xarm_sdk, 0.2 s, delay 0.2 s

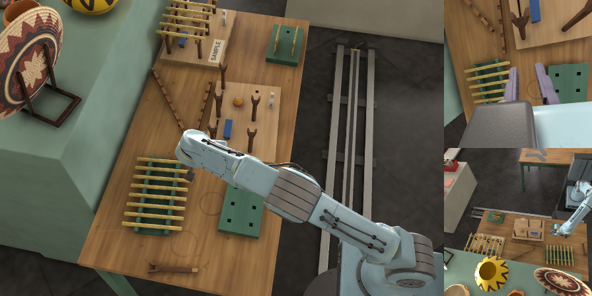R 649 -264 190, 4 -57 -82, -100 -8 0, 26. Base. Camera 453 406 1294, 10 -52 -85, -98 -19 0
arm.set_servo_cartesian([648.5, -264.4, 190.4, 179.8, -35.0, -85.3])
arm.set_gripper_position(305)
base.move(0.0, 0.0, 0.0)

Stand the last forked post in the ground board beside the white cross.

arm.set_servo_cartesian([648.7, -253.2, 196.5, 180.3, -34.4, -87.1])
base.move(0.0, -0.7, 0.0)
